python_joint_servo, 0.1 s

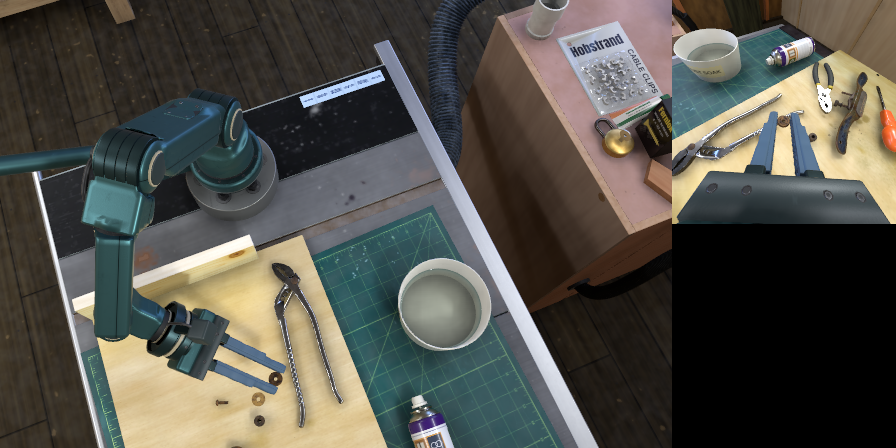R joints 37 37 99 65 61 53, 340 -46 86, 54 59 -60, 73 -68 0, 18. Camera 455 1 922, -32 13 -94, 37 93 0
arm.servo_j([0.644, 0.643, 1.722, 1.142, 1.061, 0.921])
arm.gripper.move(0.018)

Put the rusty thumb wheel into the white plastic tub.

arm.servo_j([0.454, 0.478, 1.866, 1.172, 0.970, 1.000])
arm.gripper.move(0.013)
